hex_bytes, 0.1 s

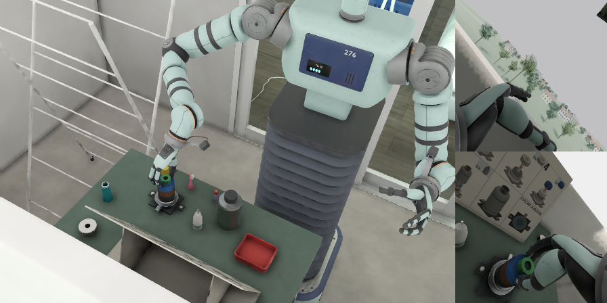R -116 1079 924, 2 100 0, -74 1 -67, 37, tips 12 14 105, 20 64 105, 6 64 105. L 396 781 612, -96 -14 -24, -25 1 97, 81, tips 13 10 103, 18 -89 104, 3 -89 105. Base. Camera 1188, 4 72 69, 100 -6 0

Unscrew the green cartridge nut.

8008008007F2808A6B87F800800800800800800800800800800800800800800800000800800800800800800800800800800800800
